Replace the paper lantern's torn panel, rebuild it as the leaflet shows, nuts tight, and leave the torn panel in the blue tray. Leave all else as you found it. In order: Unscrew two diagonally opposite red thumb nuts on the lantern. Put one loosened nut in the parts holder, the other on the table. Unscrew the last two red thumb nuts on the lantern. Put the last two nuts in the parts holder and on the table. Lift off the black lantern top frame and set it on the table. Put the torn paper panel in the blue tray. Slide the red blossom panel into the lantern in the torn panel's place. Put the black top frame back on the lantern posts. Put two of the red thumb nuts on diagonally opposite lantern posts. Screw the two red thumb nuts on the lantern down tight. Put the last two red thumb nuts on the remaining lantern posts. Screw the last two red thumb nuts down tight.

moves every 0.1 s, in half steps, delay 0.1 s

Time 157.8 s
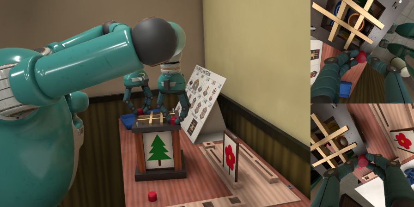C516 R508575472500600500598500480014t500484645i512516646m488515646e498512397 L477576502500600500424500434014t500516645i512485646m488485646e451508571

R503498497500380500500 L501496502500380500500
R503496497502378499500 L501498502500378500500
R503498497502378499500e503510495 L498498501499378502500e496478495
R505498496502378499500 L501498502500378500500
R506496498500378500500 L501496502500378500500
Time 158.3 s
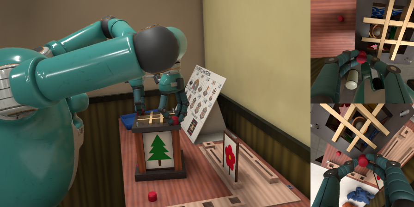C516 R508575471500600501561500580014t500484645i512516646m488515646e498515397 L478576502500600500526500403013t500516645i512485646m488485646e450502569

R506496500499380498500 L499496504500378500500e492476494
R504496501499380498500 L499496504500378500500
R504498501502380499500e501506502 L499496504500378500500
R504498501500380500500 L499496502500380500500
R502498501500378500500 L499496504500378500500e491474492
